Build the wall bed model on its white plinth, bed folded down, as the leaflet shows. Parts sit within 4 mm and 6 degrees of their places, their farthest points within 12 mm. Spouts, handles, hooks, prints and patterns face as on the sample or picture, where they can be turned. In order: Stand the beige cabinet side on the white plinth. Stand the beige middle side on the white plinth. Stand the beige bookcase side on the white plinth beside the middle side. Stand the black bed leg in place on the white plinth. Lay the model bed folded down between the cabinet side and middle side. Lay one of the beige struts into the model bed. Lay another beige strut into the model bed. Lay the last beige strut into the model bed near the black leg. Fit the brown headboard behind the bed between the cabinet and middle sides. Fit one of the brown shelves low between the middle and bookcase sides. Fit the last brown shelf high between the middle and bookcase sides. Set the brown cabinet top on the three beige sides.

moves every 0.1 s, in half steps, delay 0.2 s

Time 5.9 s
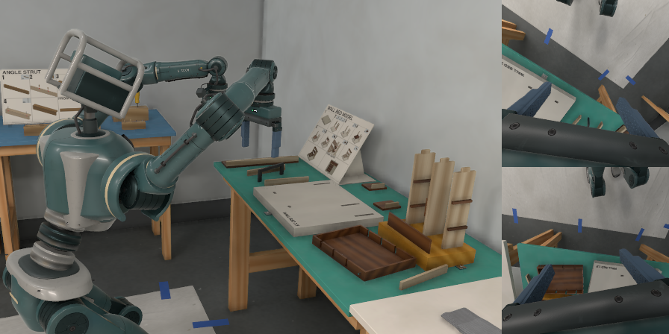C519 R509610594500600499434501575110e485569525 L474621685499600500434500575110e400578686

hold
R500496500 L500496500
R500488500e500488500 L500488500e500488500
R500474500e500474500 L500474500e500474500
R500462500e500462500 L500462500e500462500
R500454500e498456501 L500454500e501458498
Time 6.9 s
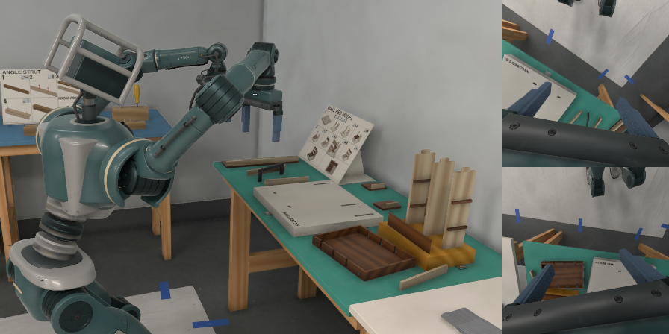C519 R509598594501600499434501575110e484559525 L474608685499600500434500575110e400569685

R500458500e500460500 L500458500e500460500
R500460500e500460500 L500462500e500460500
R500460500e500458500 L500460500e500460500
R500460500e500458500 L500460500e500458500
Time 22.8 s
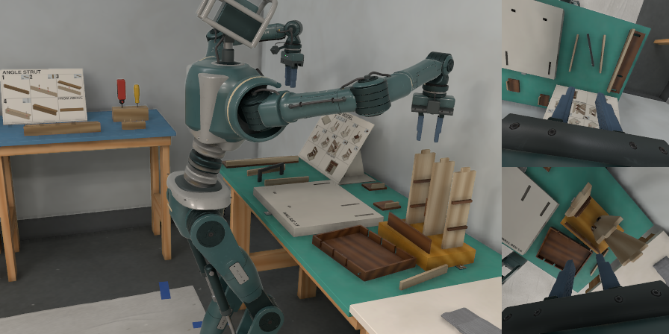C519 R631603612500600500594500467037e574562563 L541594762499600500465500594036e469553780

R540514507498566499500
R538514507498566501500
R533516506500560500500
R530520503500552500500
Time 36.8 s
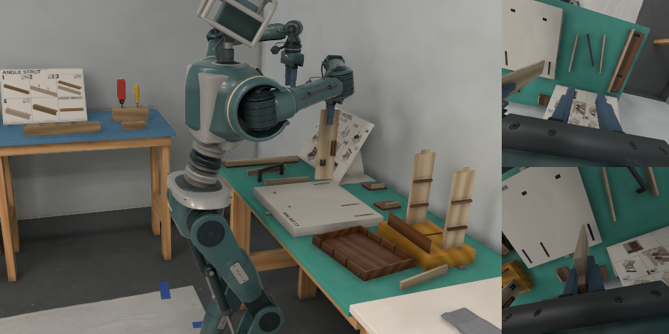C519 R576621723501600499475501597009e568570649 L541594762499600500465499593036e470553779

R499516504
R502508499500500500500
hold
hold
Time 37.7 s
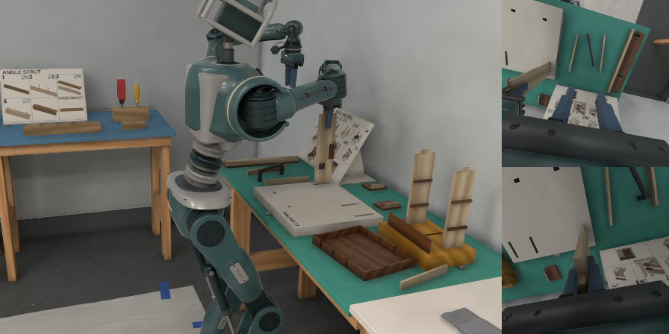C519 R575625727502600499466501594009e565572653 L541594762499600500465499593036e470553780

R500512500
R500514500
R500514500
R500514500
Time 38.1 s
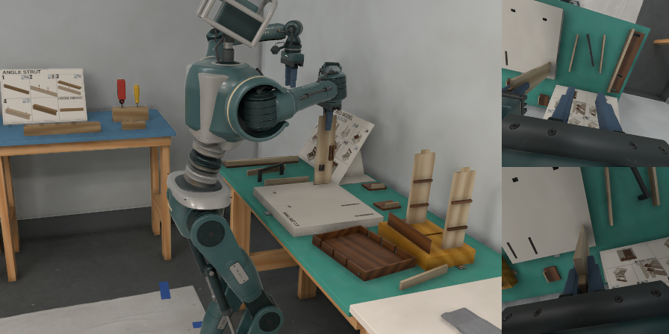C519 R575627727502600499466501594009e565573653 L541594762499600500465499593036e470553780

R500514500
R500514500
hold
hold
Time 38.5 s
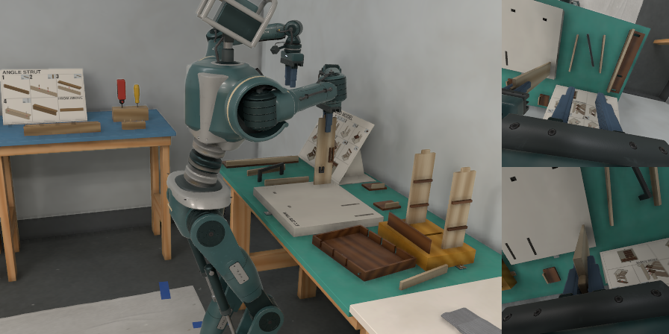C519 R575629727502600499466501594009e565574653 L541594762499600500465499593036e470553780

hold
R500514500
R500516500
R500522500
R500526500
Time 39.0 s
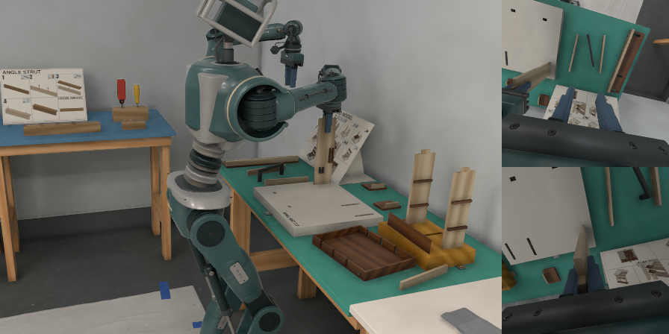C519 R575629727502600499466501594009e565575653 L541594762499600500465499593036e470553780

R500530500
R500530500
R501524498
R502524499
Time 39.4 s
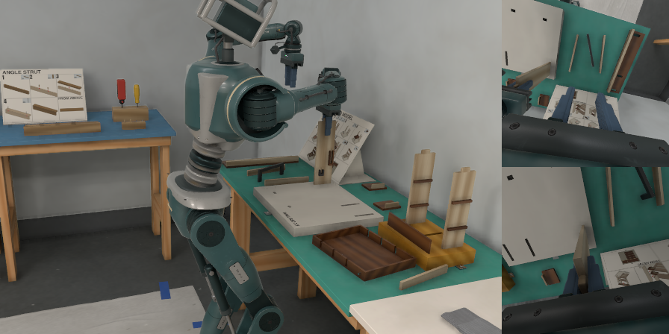C519 R575633727502600499466501594009e565576653 L541594762499600500465499593036e470553780

hold
hold
R500520500
R500514500
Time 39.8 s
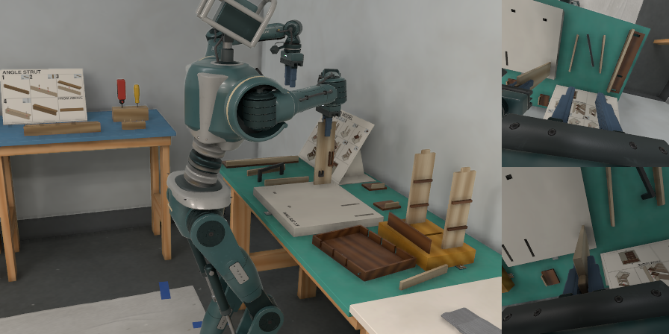C519 R575633727502600500466501594009e565576653 L541593762499600500465499593036e470553780

R500508500
R500504500
hold
hold
R500500500500500500500
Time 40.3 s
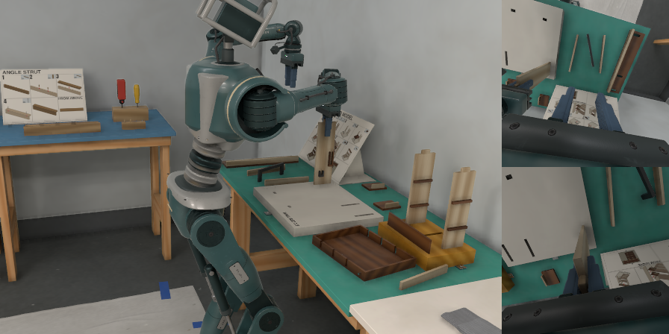C519 R575633727502600500466501594009e566576653 L541594762499600500465499593036e470553780

hold
hold
hold
R500500500500500500524
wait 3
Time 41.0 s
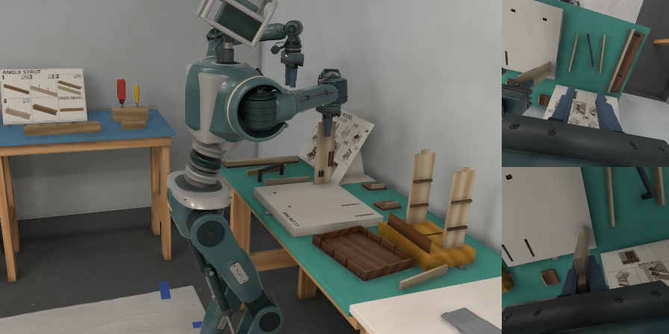C519 R575633727502600500466501594017e566576653 L541594762499600500465499593036e470553779

hold
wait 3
R500494500
R500486500
R500470500
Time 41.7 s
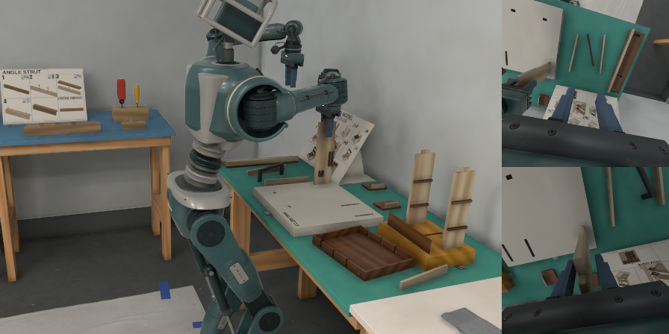C519 R575633727502600500466501594033e566576653 L541594762499600500465499593036e470553779

R500456500
R501444498
R506438492500500500503
R516440478
